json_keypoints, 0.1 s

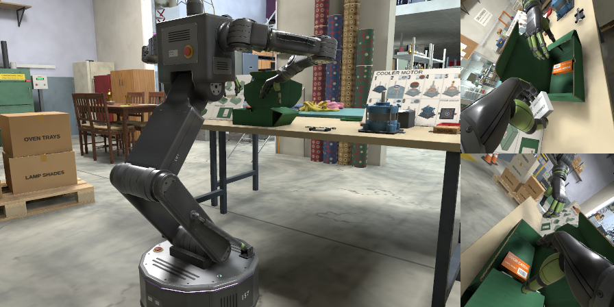R 478 -50 911, 13 23 -96, 1 97 23, 93, tips 15 -8 124, 21 100 126, 4 101 126, -12 102 122, -27 98 106. L 452 181 939, 22 4 -97, -58 81 -9, 43, tips 15 -16 125, 21 -74 126, 4 -75 125, -12 -71 122, -28 -71 109. Base. Camera -1024 -1040 968, 75 63 -18, 64 -77 -1
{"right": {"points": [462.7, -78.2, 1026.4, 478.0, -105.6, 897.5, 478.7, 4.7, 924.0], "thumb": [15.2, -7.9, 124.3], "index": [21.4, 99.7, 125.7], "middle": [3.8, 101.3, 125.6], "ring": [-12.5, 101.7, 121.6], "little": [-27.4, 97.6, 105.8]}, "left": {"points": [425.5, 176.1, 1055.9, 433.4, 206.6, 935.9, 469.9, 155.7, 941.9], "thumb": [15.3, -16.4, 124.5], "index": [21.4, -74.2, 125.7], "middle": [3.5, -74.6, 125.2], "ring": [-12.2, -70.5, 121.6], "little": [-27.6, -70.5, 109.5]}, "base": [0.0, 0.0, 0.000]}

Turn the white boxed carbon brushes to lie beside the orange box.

{"right": {"points": [477.7, -148.4, 1037.7, 484.0, -144.8, 904.8, 483.8, -42.2, 957.6], "thumb": [15.3, -8.2, 124.3], "index": [21.4, 102.4, 125.0], "middle": [3.9, 102.1, 125.5], "ring": [-12.4, 102.5, 121.6], "little": [-28.3, 101.3, 103.5]}, "left": {"points": [432.6, 130.3, 1037.4, 454.1, 154.6, 919.4, 472.0, 110.3, 923.3], "thumb": [16.0, -34.6, 121.4], "index": [20.3, -63.9, 123.4], "middle": [3.7, -67.1, 122.6], "ring": [-12.1, -70.3, 121.7], "little": [-27.6, -70.4, 109.5]}, "base": [0.0, -0.1, 0.000]}
